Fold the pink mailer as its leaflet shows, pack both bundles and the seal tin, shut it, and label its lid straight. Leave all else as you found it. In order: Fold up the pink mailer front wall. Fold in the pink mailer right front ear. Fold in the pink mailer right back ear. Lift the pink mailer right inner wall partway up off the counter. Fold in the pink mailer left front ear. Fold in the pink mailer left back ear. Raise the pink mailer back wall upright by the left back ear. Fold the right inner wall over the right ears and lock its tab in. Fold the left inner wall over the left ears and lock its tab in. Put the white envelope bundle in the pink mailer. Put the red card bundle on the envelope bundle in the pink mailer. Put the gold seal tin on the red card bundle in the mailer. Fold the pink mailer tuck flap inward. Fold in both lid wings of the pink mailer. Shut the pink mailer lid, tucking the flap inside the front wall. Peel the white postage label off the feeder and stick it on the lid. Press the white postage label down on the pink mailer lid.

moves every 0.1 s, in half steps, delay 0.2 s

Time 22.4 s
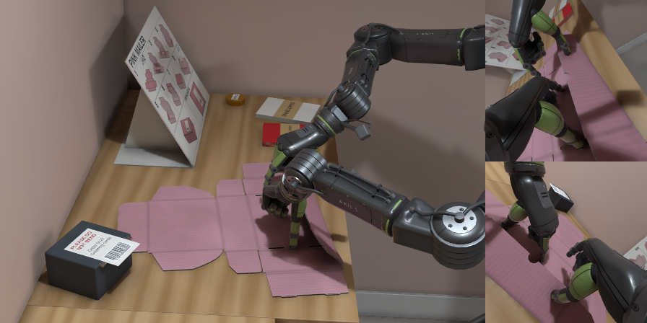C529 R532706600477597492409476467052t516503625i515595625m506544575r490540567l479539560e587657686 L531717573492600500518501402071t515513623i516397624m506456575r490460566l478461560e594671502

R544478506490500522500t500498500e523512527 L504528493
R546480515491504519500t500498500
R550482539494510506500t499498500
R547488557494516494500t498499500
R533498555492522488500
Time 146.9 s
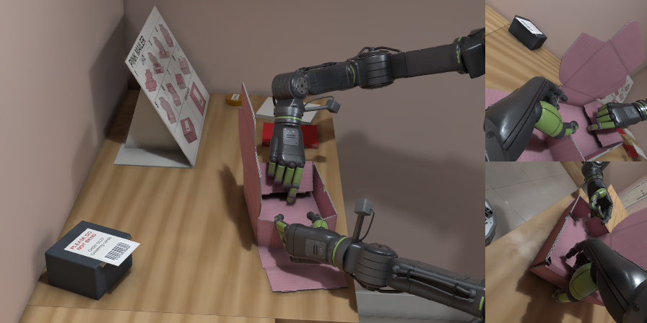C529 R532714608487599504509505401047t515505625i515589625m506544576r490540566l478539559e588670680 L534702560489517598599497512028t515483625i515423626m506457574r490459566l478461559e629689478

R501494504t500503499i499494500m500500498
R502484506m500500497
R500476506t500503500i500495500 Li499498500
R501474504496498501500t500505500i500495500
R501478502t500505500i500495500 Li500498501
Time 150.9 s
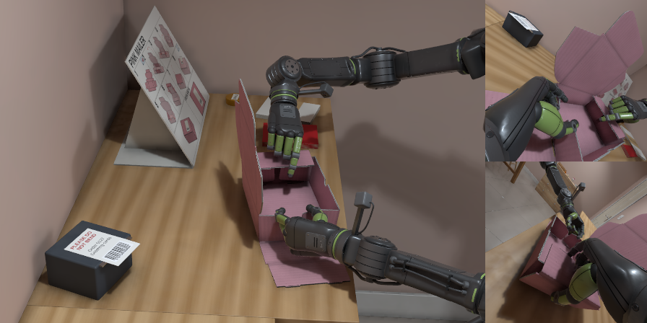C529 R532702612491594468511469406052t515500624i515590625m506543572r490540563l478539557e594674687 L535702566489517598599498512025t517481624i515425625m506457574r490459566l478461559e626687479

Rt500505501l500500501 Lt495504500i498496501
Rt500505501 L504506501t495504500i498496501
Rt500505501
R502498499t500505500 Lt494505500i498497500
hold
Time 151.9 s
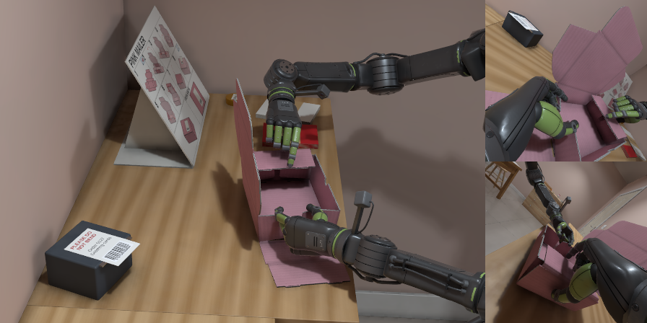C529 R532700613493588453510454412047t515504624i515588625m506543574r490540566l478539560e596677687 L535702566489517598599498512028t516482624i515422626m506457574r490459566l478461559e626687479

R502512501i500494500 L505512503
R502510499502500499500t501501500i500495500 Li498498500
R501508498508500500500i500495500
R501506496515498502500i500495500 Lt491506499
R503506495520498504500i500495500e489478504
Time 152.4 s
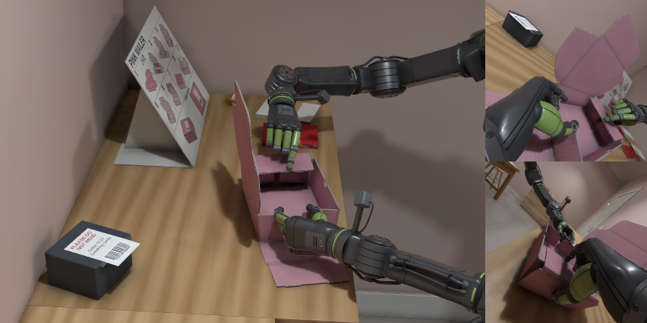C529 R532703614492587451509452413044t514502624i515579625m506543574r490540566l478539560e598679687 L535702566488517598599498512028t516483625i515423625m506457574r490459566l478461559e626687479

R503506497524500503500t500503500i500500501
R501506498526502503500t501510500i501494499m500500499r500500499l501500499 Lt491507500
R501508498528500504500m500500498r500500498l501501498 Lt491508500
R502508499528500504500t501507501i501491499m500500497r500500497 Lt491509500
R502508501526500503500t500505500l500501498 L505510503
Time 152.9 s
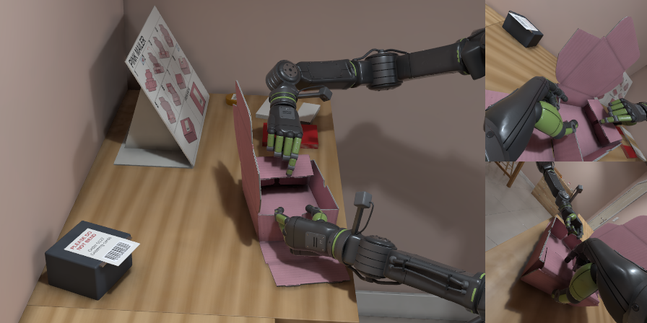C529 R532705614491594468511469405040t515506624i515577626m506543574r490540566l479539560e595674688 L535702566488517598599498512026t515481624i515424625m506457574r490459566l478461559e626687479

R501508504524500503500i501491499m500500498 Lt492511500
R500510506521500502500
R500512508517500501500t500502500i501490499 Lt491511499i498496500
R500514513513500500500 Lt491511499
R500516515
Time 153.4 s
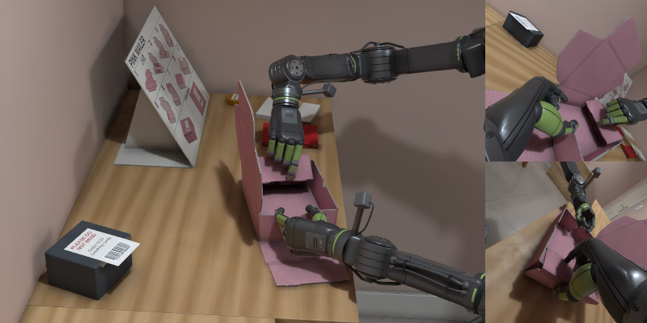C529 R532706614488599489512491401035t515511624i515577625m506544571r490540563l479540557e591669686 L535702566488517598599498512026t515482625i515424625m506457574r490459566l478461559e626687479

R499518517502502499500t500502500i501490499
R498518520499502498500
R498518520499500498500r500501499
R498518520499500498500 Lt490509499i499496500
hold
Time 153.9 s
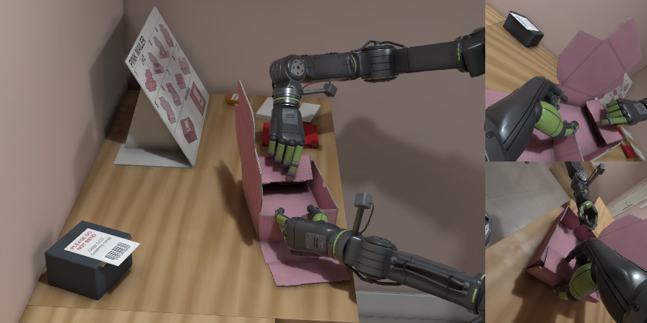C529 R532706615487599491512493401034t515513624i514580625m506543570r490540563l479540557e591669686 L535702565488516598599497512029t516484624i515423625m506457574r490459566l478461559e626687479

R498516515502502499500
Li499497500
Lt489509499
R499500502500500500500 L499500502500500500500
hold
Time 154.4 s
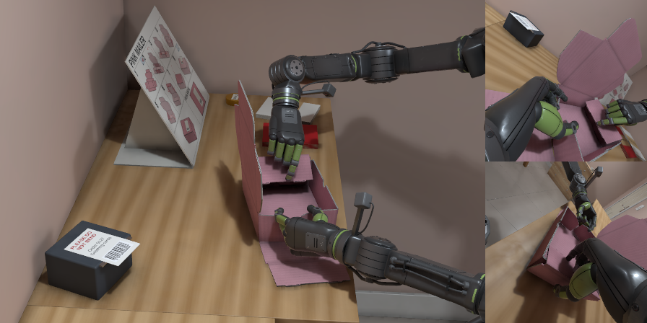C529 R532707616487599488512490401035t515513624i514583625m506543570r490541562l479540557e592670687 L535702565488516598599497512029t516484624i515423625m506457574r490459566l478461559e626687479

Ri502490499 Lt490506499i499498500
Rt500503500i501492499 Lt492503499
Lt492501499i500500501
Lt492500499i500501500
Lt492500500
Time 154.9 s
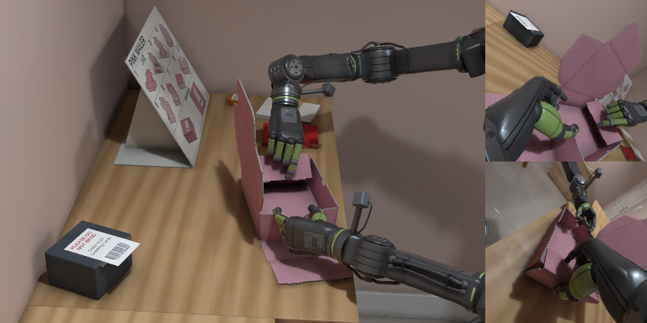C529 R532706616487598488512489401034t516511624i515577625m506543570r490541562l479540557e592670687 L534702566488516598599497512035t514489624i514421625m506457574r490459566l478461559e626687479

R500510508 L506506505498502499500t492499500
R502518512 L507512504495502497500t493498500i500501500
R502518512 Lt493498499
Rt500501500 Li500502500
Ri502490499 L503510503t492499499
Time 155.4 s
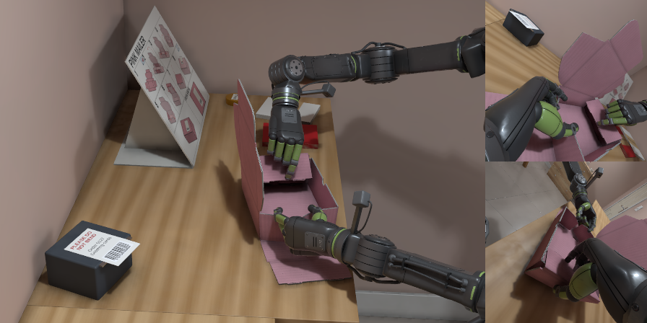C529 R532707616487598487512489401033t515513624i514578625m506543570r490541562l479540557e593670687 L535702566489517598599496512032t515486625i515421626m506457574r490459566l478461559e625685478

Lt492500499i499503499
Lt493500499i499503499
R501514510
hold
Ri502489500 Li498502500
Lt493502499
hold
Lt494503500i498503500
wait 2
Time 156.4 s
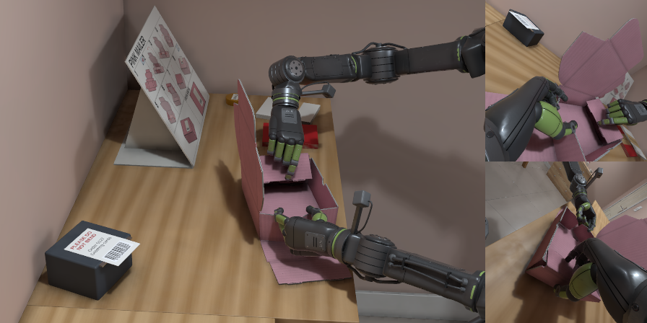C529 R532707616487598487512488401033t515513624i514579625m506543570r490541562l479540557e593670687 L535702566489518598599496512027t514482624i515423626m506457574r490459566l478461559e625685478

hold
L506510505t495503500
hold
Lt495504500
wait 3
Lt496504500
hold
Li498502499
Lt496505499
hold
Lt496505500
hold
hold
Lt497505500i498501500
hold
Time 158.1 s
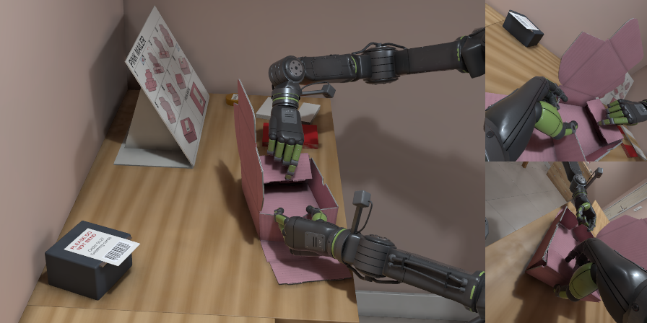C529 R532707616487598487512488401033t515513624i514579625m506543570r490541562l479540557e593670687 L535702566489518598599497512029t515483624i515423625m506457574r490459566l478461559e625686478

Lt497506500
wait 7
Lt496504500
R500506508495500497500 L506510505
R499496509480498496500 L506510506501500496500
R497490511469498495500 L507510510
R500490513465498496500i501492499 L507510508499500496500
R500494515465498494500t500507499i500491499 L507510508498502494500t497502500i498500500
R500496515465500494500 L508510506
